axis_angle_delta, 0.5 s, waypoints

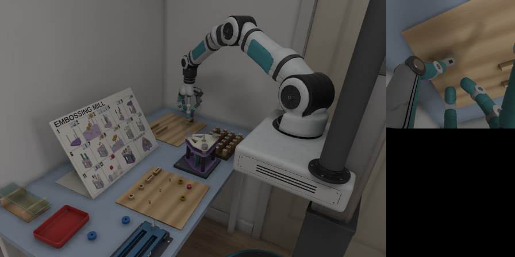R 670 -321 100, 0 0 -100, 96 28 0, 30, tips 0 -23 147, 113 -37 129, 14 19 147, -14 18 146, -112 -36 129. Base. Camera -65 792 686, 47 -75 -46, -83 -55 5

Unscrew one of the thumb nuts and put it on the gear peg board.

position: 0.0 0.0 -0.1; rotation: -0.51 0.17 0.85 0.6; gripper: 7.7; thumb: 0.0 -3.1 0.5; index: -1.2 0.4 1.0; middle: 1.8 2.6 0.5; ring: -1.8 2.6 0.6; little: 1.2 0.3 0.9
base: 0.0 0.0 0.0
